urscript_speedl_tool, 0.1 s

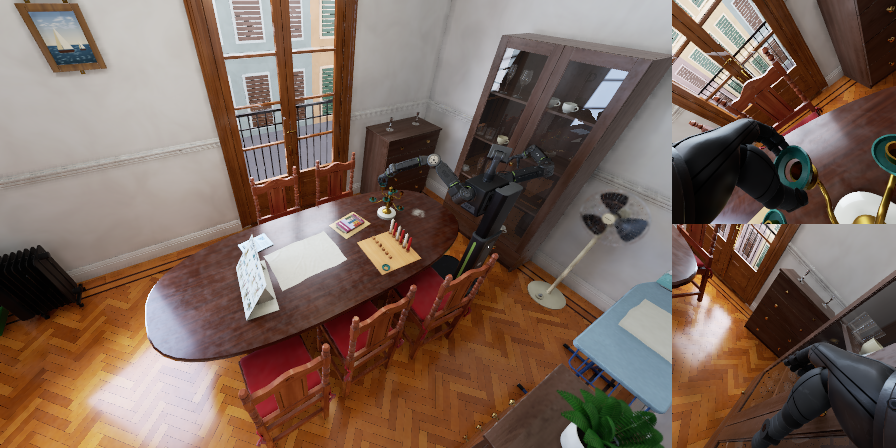R 1538 1154 2127, 0 100 0, -52 0 85, 81, tips 13 -10 103, 18 89 104, 3 90 105, -11 90 102, -24 88 86. L 418 1247 1925, 2 100 -5, 61 -5 -79, 51, tips 13 -6 105, 20 -70 105, 5 -70 105, -9 -34 48, -18 -34 43. Base. Camera 1497, 2 66 75, 100 -3 0

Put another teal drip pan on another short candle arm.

speedl(in_tool([0.000, 0.000, 0.000, 0.00, 0.00, 0.00]), a=5) # right
rq_move(0) # right
set_thumb([0.000, 0.000, 0.000]) # right
set_index([0.000, 0.000, 0.000]) # right
set_middle([0.000, 0.000, 0.000]) # right
set_ring([0.000, 0.000, 0.000]) # right
set_little([0.000, 0.000, 0.000]) # right
speedl(in_tool([0.003, -0.003, 0.006, 0.00, 0.00, 0.00]), a=5) # left
rq_move(140) # left
set_thumb([0.000, 0.000, 0.000]) # left
set_index([0.000, 0.000, 0.000]) # left
set_middle([0.000, 0.000, 0.000]) # left
set_ring([0.000, 0.000, 0.000]) # left
set_little([0.000, 0.000, 0.000]) # left
set_base([0.000, 0.000, 0.00])
